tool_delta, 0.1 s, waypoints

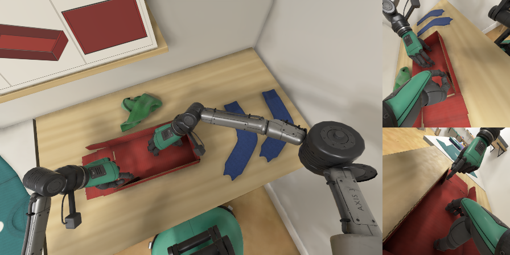R -88 659 184, -1 100 1, -94 -1 -35, 81, tips 16 -1 125, 21 94 125, 3 97 125, -13 95 122, -28 95 107. L -262 615 55, -20 97 -13, -82 -24 -51, 0, tips 33 -78 95, 29 -110 121, 5 -40 64, -10 -37 59, -22 -37 55. Base. Camera 676, 0 93 38, 100 0 0

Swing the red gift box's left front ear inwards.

R502498520502502500500t500503500i500498500m500504500r500501500l500501500 L488506492500500501500t500500500i500500500m500500500r500500500l500500500 B500500500
